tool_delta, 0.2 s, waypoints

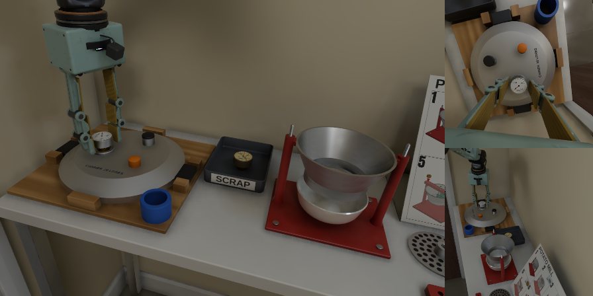R -252 353 618, 0 100 0, -58 0 -81, 58. Camera 425, 3 51 86, 100 -6 0

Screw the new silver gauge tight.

R501500500500500461500
